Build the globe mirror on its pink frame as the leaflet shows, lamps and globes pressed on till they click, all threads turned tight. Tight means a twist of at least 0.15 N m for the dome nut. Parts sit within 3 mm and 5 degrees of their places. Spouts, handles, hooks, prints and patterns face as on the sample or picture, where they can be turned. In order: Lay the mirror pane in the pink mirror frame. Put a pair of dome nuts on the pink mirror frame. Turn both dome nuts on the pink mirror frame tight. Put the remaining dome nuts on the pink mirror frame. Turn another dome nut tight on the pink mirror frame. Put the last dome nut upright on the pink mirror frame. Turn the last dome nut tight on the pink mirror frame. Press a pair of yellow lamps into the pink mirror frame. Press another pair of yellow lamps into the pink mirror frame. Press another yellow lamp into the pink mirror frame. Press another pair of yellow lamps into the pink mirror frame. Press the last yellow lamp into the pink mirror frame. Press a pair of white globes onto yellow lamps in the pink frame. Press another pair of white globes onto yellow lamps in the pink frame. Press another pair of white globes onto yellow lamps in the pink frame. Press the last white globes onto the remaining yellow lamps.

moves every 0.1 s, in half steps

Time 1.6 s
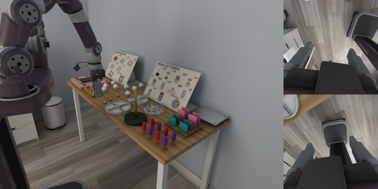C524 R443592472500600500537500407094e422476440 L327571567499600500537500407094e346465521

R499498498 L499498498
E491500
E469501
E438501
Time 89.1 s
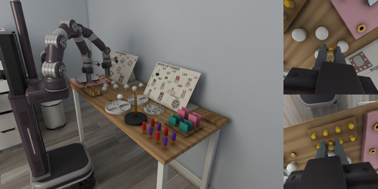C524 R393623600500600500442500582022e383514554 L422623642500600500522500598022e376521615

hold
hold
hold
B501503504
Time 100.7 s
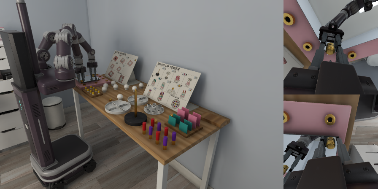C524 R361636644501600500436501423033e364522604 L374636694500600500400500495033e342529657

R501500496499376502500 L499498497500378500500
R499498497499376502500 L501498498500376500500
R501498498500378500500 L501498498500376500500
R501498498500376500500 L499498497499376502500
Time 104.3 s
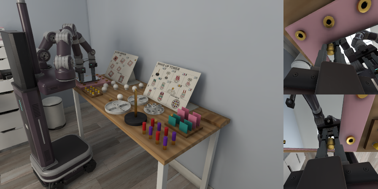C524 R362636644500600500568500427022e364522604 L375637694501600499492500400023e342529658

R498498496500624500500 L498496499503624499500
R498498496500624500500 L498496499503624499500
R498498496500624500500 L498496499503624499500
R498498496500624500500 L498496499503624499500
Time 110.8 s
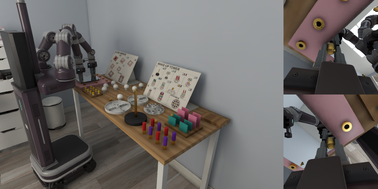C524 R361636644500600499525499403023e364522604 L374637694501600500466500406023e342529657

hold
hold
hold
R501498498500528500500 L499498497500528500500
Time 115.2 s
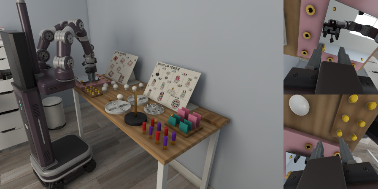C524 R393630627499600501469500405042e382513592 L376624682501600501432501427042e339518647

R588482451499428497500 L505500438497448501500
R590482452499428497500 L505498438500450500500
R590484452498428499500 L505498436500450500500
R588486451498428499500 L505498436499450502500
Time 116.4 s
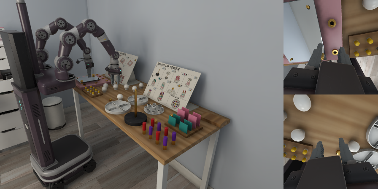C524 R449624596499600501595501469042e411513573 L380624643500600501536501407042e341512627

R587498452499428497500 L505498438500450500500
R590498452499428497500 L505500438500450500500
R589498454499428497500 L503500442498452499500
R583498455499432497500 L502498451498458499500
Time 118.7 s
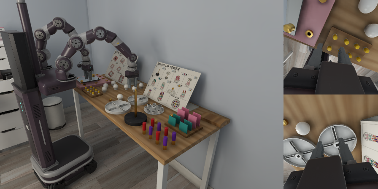C524 R483624576500600499584500554042e431524562 L386624621500600500581500441042e345511613

B499454499
B499446499
B499439499
B499435499
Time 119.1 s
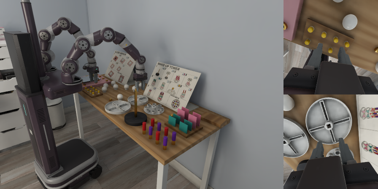C524 R500624560500600500584500554042e447524546 L402624605500600500581500441042e362511598

B499434499
B499435499
B499437499
B498440498
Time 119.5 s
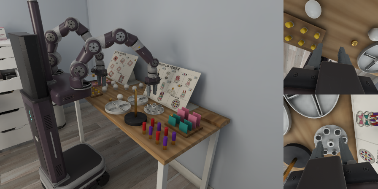C524 R520625541499600500584501554042e468524527 L423624586499600500580501441042e382511579

B498447498
L496498499 B499456499
B500466500
B500477500
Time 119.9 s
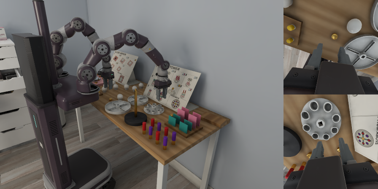C524 R534625527499600500585500553042e481523513 L436624573499600501580501440042e396511566

B500489500
hold
hold
hold
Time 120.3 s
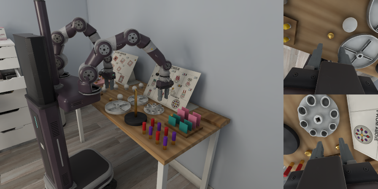C524 R536624525500600500585500553042e483523512 L439624571500600500580500440042e398511564

hold
R517500485 L501510498
R533498471 L499522502
R550504456 L499534504
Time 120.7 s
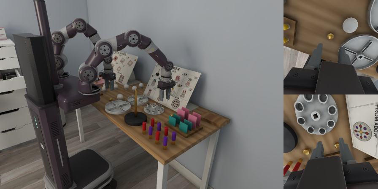C524 R539624523499600500585500553042e486525510 L439626571499600500580501440042e400512564

R561514447 L499542504
R552538453 L499544504498498499500
R535560468 L501538503
R517558485499500497500 L499528502501498498500
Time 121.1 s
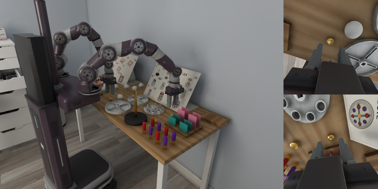C524 R550630513499600500585501553042e494536505 L440635571499600500581500441042e405518566

R505542496 L496520502
R498522499 L497510501
hold
hold
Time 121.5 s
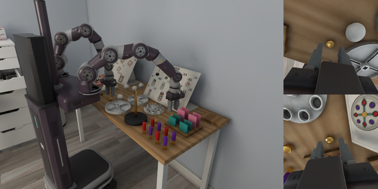C524 R552639512500600500585500553042e496540505 L440638572500600500581500441042e406520566

hold
R496510495 L497512501
R497524491 L497526501
R498536489 L498534499
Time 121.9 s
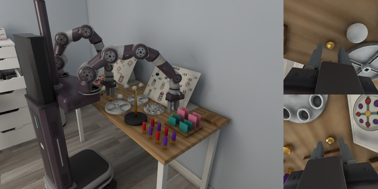C524 R551641511500600500585500553042e496542505 L439641572500600500581500441042e408522566

R498536492 L498536499
R498532496 L498530499
R498520499 L498520499
R497510501 L496510499
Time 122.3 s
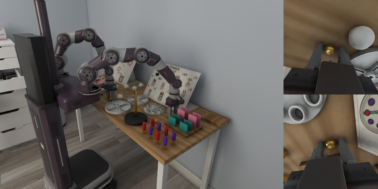C524 R551648510500600500585500553042e498546504 L440648571500600500581500441042e411526566

hold
hold
R497498501500500500460 L500498500500500500460
R497498501500500500460 L500498500500500500460
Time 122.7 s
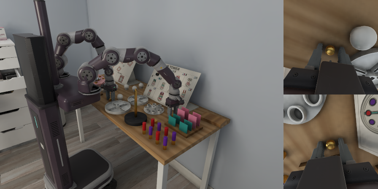C524 R551649510500600500585500553024e498547505 L440648571500600500581500441031e412527567

R498498499500500500476 L498498499500500500469
hold
L497498501
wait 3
R497474501 L498482499
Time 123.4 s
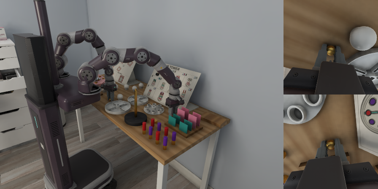C524 R552649510500600500585500553022e498547504 L440648571500600500581500441022e412527567

R494446501 L498462499
R492416505 L496442499
R485402512500498500500 L492428505
R468406531500488500500 L486420515
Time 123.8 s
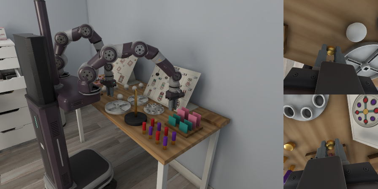C524 R550634511501600500584500554022e493536505 L439637572500600500581500441022e406519566

R447424551500476500500 L479426522500496500500
R432452568499466502500 L476444525500476500500
R422476576501462503500 L476466525499456502500
R420492579501462503500 L478478526499444502500
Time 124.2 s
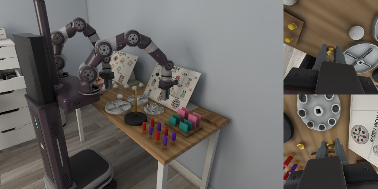C524 R538623524501600500571500571022e484523511 L435626577501600500589499455022e396510567

R419498581502464501500 L475484527500442500500
R419500581502464501500 L471488529500442500500
R417498582500462500500 L469492532502442501500
R417498582499462502500 L467494536502442501500
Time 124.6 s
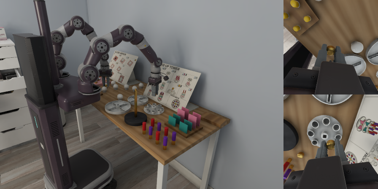C524 R522623541501600500550500587022e475518520 L430623583500600500600500497022e392508570

R417500582501464503500 L466498537500442500500
R419500581502464501500 L466500537500444500500
R419500581502462501500 L466498537502444501500
R419498581502462501500 L464498536502442501500
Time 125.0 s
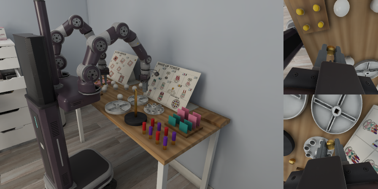C524 R505623559501600499525501597022e466516528 L423623591500600500592500538022e388507574

R419498581502464501500 L466498537500442500500
R419498581502464501500 L466500537500442500500
R419500583502462501500 L466500537502442501500
R419500583502462501500 L466498537502442501500
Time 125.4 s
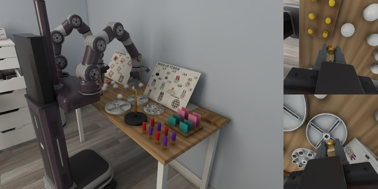C524 R489623576501600499499501600022e457517537 L416623599500600500568500573022e385506578

R419500581502464501500 L466498537502444501500
R419498581502464501500 L466498537500444500500
R420500579502462501500 L465498535500442500500
R421498580502462501500 L467498536502442501500
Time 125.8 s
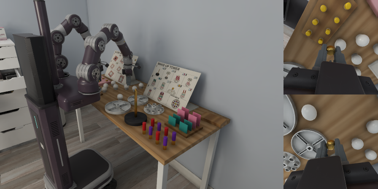C524 R472623593501600500473501596022e449519546 L409623607501600499532500595022e381506582

R420498582502464501500 L467500536501444503500
R422500578502464501500 L469500532499448502500
R430500571502468501500 L473498530500454500500
R444500556502474501500 L480498523502466501500
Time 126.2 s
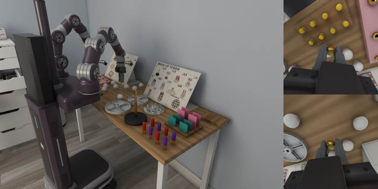C524 R457623609501600500450501586022e441525555 L402623614501600499494501600022e378506585

R460500539502482501500 L487498513502476501500
R480498520502490501500 L494498506502488501500
R492498505
hold
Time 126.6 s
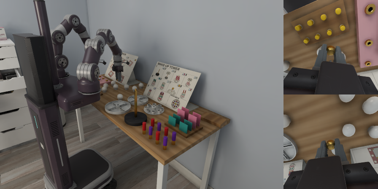C524 R451623615500600500442500582022e438527558 L400623616500600500483500599022e378507586

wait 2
L499498497
L501498496
R502500497
L501498496
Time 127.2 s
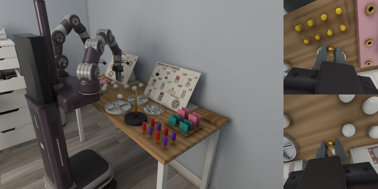C524 R452623615500600500442500582022e438528558 L400623616500600500483500599022e378507586

hold
hold
hold
B500503500
B500510500
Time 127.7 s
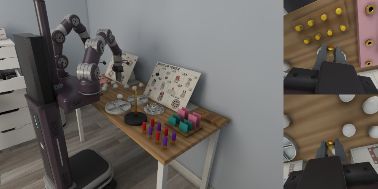C524 R452623615500600500442500582022e438528558 L400623616500600500483500599022e377506586

B500522500
B501534500
R493498503498500499500 B501544500
B501552500
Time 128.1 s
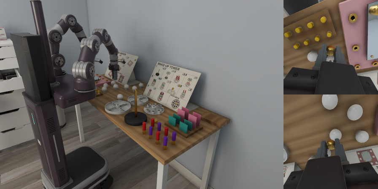C524 R440623625500600500442500582022e429528567 L389623627500600500483500599022e368507595

B501560500
B501565501
B501567501
B501567500
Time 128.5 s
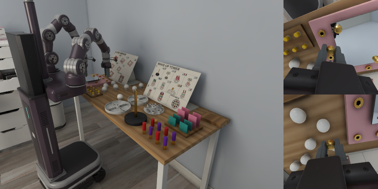C524 R420623644500600500442500582022e409528585 L369623646500600500483500599022e349506613

B502566500
B502562500
B501557501
B501549500
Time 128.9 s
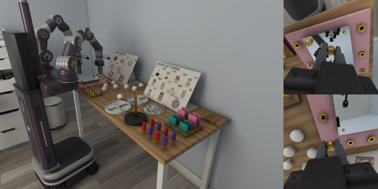C524 R401624662500600499442501581022e390528604 L350623664500600500483501599022e330506632

B501540500
B500529500
B500517500
hold
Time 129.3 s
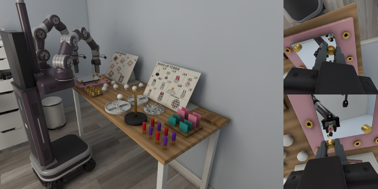C524 R393623670500600500442500582022e381527612 L342623671500600500483500599022e320506641

hold
hold
hold
hold
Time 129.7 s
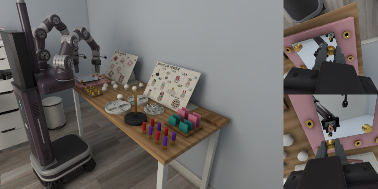C524 R394623669500600500442500582022e381528613 L343623670500600500483500599022e320506641

hold
hold
hold
R508514496 L499516494
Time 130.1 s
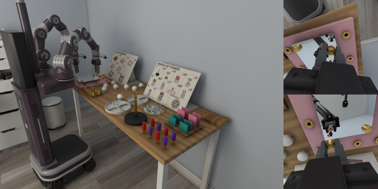C524 R394623669500600500442500582022e381528613 L343623670500600500483500599022e320506641

R513532494 L496536492
R513544494 L496548492
R508542496 L499546494
R503532495 L499534494
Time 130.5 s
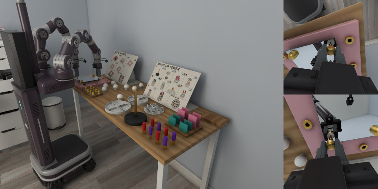C524 R396633669500600499442500582022e382532615 L342633669500600499483501599022e324512646

R501518498 L499518497
R499512497 L499512497
R499510497 L499512497
R499506497
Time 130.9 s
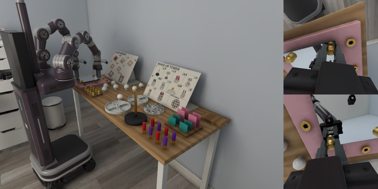C524 R396636668500600500442500582022e383534616 L342636669500600500483500599022e325514647

hold
hold
R501498498500550500500 L501498498500548500500
R501498498500598500500 L501498498500598500500
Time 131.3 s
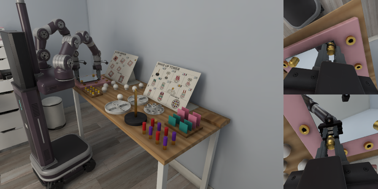C524 R396636668500600500463500593022e383535616 L342636669500600500506500600022e326514648

R501498498500618500500 L501498498500620500500
R499498497500622500500 L501498498501622498500
R499498497500620500500 L501498498501620498500
R498498499501620498500 L501498498500622500500
